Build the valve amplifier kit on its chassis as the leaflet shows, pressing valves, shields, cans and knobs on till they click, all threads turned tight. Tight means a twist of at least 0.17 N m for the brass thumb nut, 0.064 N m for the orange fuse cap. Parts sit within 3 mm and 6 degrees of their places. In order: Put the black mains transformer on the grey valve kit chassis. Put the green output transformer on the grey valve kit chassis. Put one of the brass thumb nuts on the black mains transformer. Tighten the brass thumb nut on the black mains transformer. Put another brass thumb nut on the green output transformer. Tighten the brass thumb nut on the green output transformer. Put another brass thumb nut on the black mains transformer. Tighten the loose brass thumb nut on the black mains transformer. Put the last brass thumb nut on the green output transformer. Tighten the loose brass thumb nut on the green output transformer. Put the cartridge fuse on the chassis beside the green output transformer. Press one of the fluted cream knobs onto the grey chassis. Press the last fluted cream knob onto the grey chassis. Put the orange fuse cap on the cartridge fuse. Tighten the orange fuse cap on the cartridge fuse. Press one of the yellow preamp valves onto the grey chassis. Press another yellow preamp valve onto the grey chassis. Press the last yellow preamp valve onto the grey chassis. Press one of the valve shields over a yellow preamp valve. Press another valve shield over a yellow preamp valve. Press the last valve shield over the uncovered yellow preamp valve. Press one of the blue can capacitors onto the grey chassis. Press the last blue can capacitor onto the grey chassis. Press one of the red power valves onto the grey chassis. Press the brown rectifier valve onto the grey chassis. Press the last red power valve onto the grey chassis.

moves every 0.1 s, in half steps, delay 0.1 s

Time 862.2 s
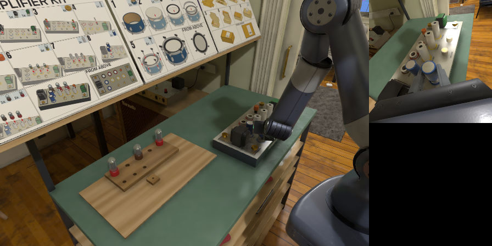C533 R579635450512557581599500485032e581518393

R502510499
R502510499
R500512500500500500500
R498514501
R498514501
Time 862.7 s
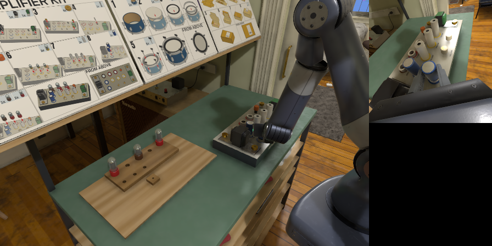C533 R579638449513556582599500485032e578521395

R498518501
R500522503
R500520503
R500500500497500500500
hold
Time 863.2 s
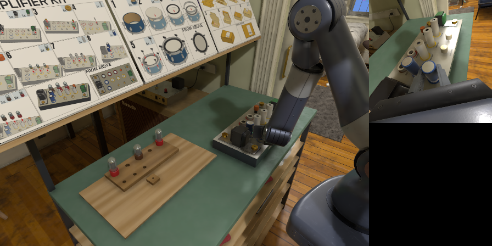C533 R579639449513555582599500484032e577522396

hold
hold
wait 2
R500498500498498501500
R500496500
hold
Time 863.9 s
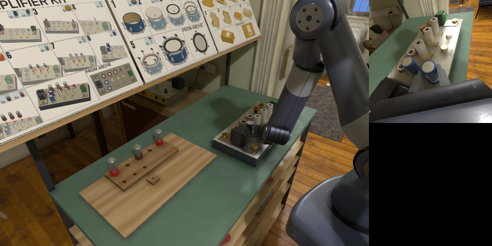C533 R579639450513557582599500485032e577522395

hold
R502498499
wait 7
R502500499500500500512
hold
hold
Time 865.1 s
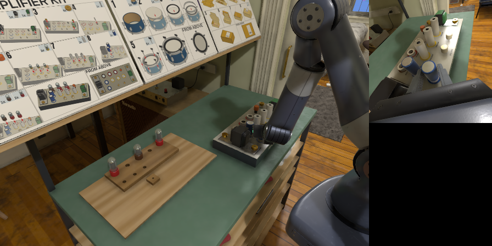C533 R579639450512557581599500485041e578522396

hold
R502496499
R499490490
R496482477
R494472461
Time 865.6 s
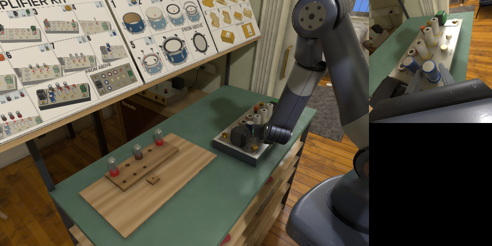C533 R579638448512557581599500485044e578521394

R488462448501500502500
R473450427506498501500
R455444415512496498500
R430454425517494499500
R403468446520490499500
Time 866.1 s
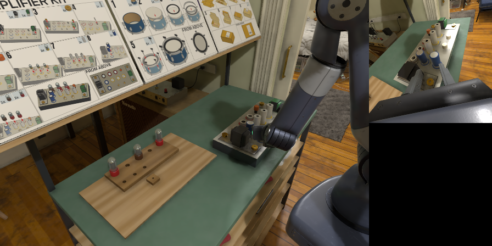C533 R570626430510552585599501487044e579513376

R380488478519488497500
R369502505514490498500
R364510525507490499500
R365512535503490500500
R370512544498490501500
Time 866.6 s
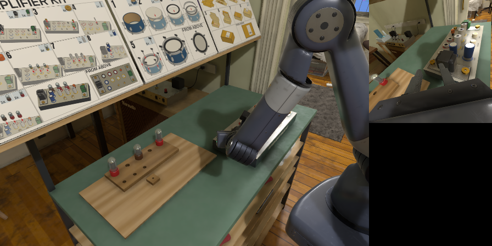C533 R533625430502541591600500497044e561522368

R372512547493492501500
R372512549490492501500
R375512553490492501500
R376512554490492501500
R376512554487492500500
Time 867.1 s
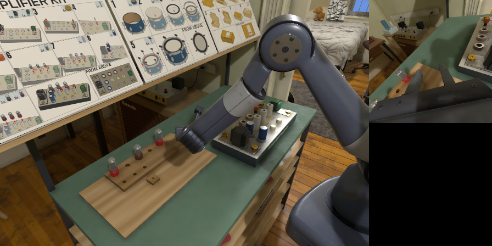C533 R502628441498547588600500503044e553531374

R381510555486492502500
R390508553487492500500
R414506543490494501500
R442504530493496501500
R472500516
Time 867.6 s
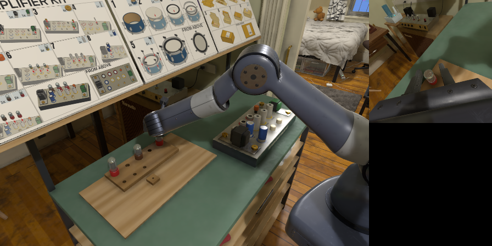C533 R473631454494557582600500508044e543547381

R494498505498498501500
hold
hold
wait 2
R504498502
hold
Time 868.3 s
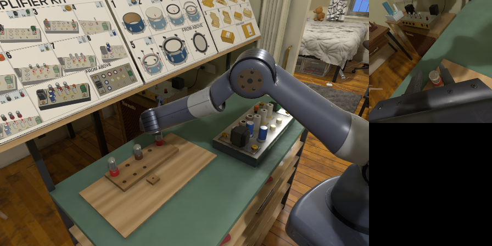C533 R471631455492558581600500509044e542550382

hold
hold
R503508500
R503520500
R503530500
R502536499
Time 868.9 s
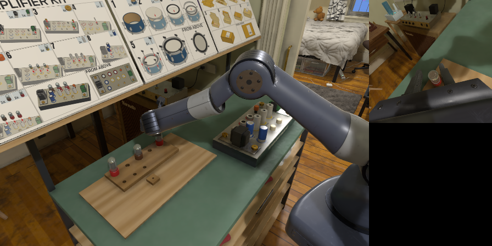C533 R471633456492558581600500509044e541551383

R502538499
R503538497
R503530500
R503522500
R503512500
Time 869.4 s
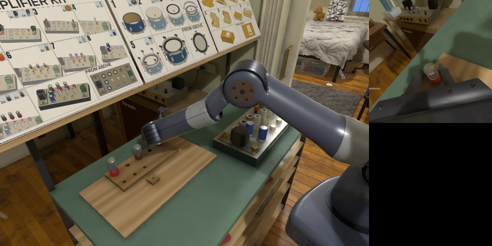C533 R471643456492558581600500509044e538558384

hold
hold
hold
R504498499500500500475
hold
hold
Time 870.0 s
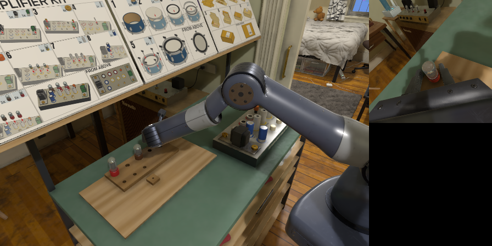C533 R471645456492558581600500509039e538559384

hold
hold
hold
R502492499
R502480499
R502470499
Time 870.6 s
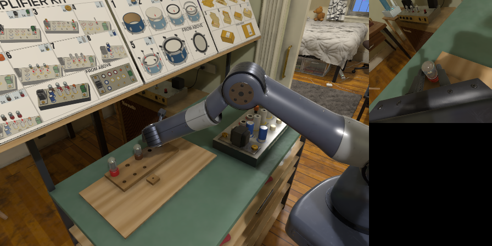C533 R471643456492558581600500509032e538558384

R503468500
R503474500
R503486500
hold
hold
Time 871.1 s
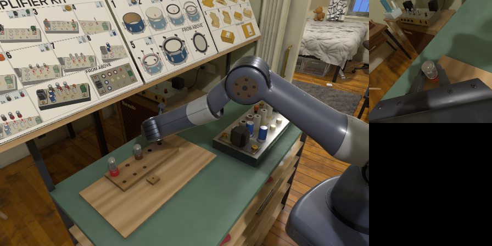C533 R471639456493558581600500509032e540555383

hold
R522482508500502500500
R548468517500504500500
R582456530500510500500
R607458538502518499500
R624462545503524500500
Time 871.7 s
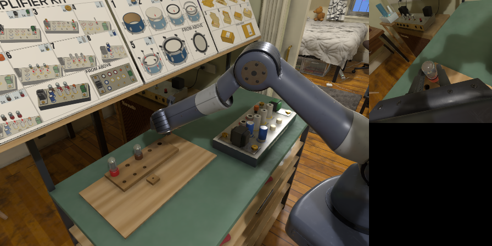C533 R487631462499557582600500502032e547543386

R631470547503528500500
R636474548502530499500
R636476548500532500500
R639478548500532500500
R638480547500532500500
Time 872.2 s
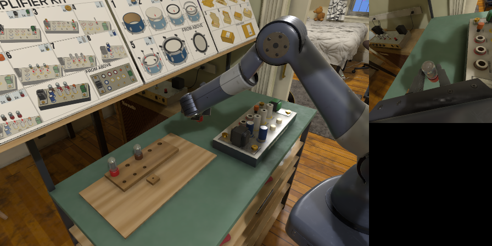C533 R519625473518557581598501478032e558534391

R638482547500532500500
R635484546500530500500
R635486546500530500500
R635492546499530498500
R628504544500528500500
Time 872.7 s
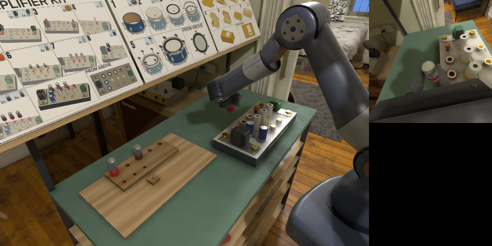C533 R559621487542557571586500449032e574528401

R616518539500526500500
R580534524500518500500
R544542513500510500500
R517530504
R506512501
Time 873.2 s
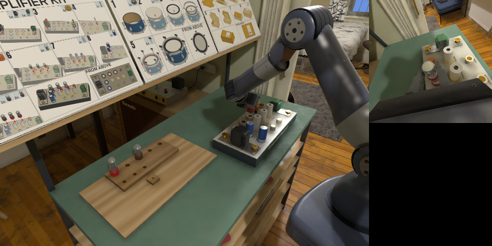C533 R577629494551557564578500437032e579532410

hold
R500500497
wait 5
R500498497
hold
hold
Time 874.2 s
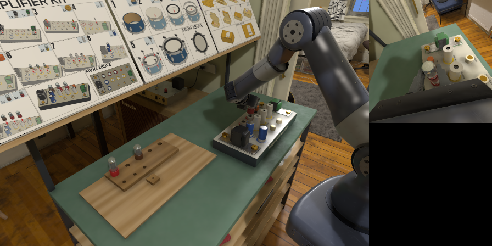C533 R577630493551557564578500438032e578532410

hold
R503500500
R504502499
R504504499
R502508499
R502510499
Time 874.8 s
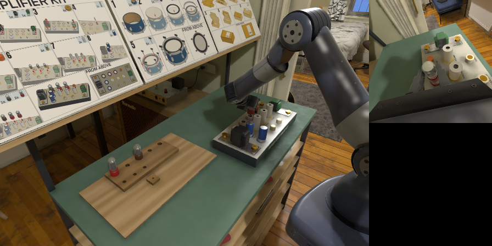C533 R578631493551557564578500437032e578532410

R502510499
R502510499
R502510499
R502510499
R502510499
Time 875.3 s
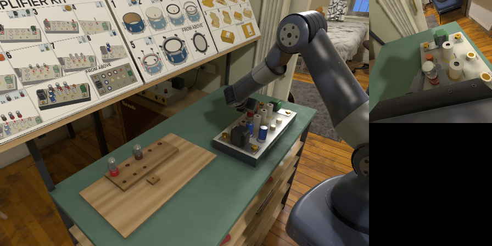C533 R577634493551557564578500437032e577535412

R502510499
R502512499
R502518499
R502522499
R502526499
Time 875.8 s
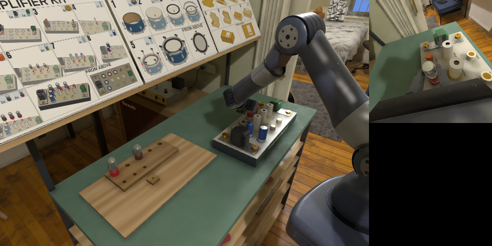C533 R577635493552556565578500437032e577536412

R500500500500500500500
R500500500498500501500
hold
hold
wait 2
R499498498497500503500
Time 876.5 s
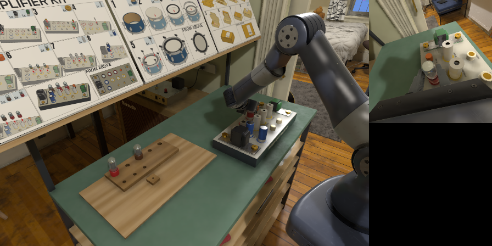C533 R578635493552556565578500437032e577535412

R499496498
hold
hold
R502498499500500500500
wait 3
R502498499500500500512
hold
hold
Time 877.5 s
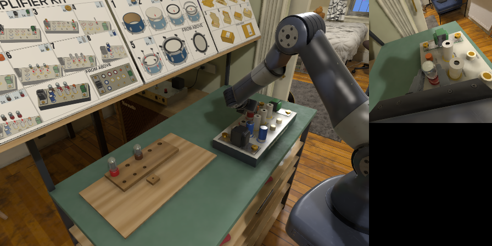C533 R578635493552557564578500437032e577535412

hold
R499496496
R493488488
R485482479498498501500
R475478466
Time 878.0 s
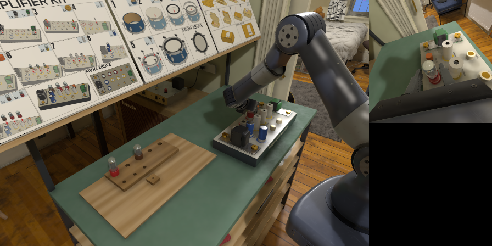C533 R577634493552557564578500437044e577535411

R459478454499494498500
R438476435503488497500
R421480420503484497500
R407482413502482499500
R404488419502480499500
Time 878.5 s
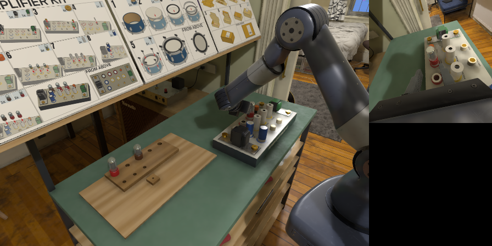C533 R562628478547556569583500444044e571529400

R398490421503480500500
R395494424500480500500
R391498429498478501500
R385500434497478503500
R382502440496478501500
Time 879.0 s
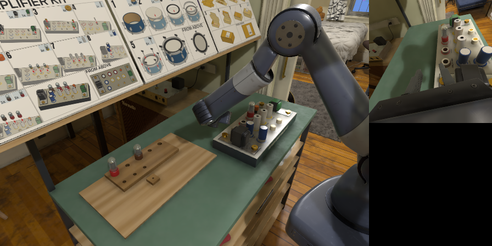C533 R531626455531555577593500463044e559529383

R383504447494478502500
R377508452493476504500
R376508458493476504500
R373510460491478502500
R375512466488478502500
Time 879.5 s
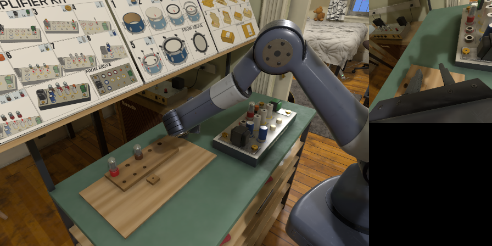C533 R500628443515559579598500481044e550535376

R372514471487478503500
R372514474488478502500
R376514479488478502500
R389514483488480502500
R417510491491486502500
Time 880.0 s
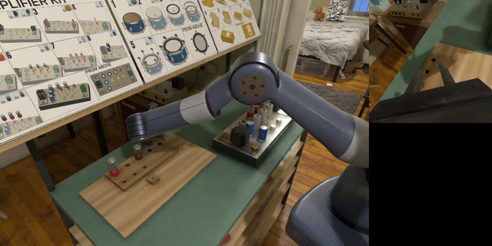C533 R462632434498569573600500502044e536556373

R449506495494490502500
R477500498
R496498501
R501498502500500500500
hold
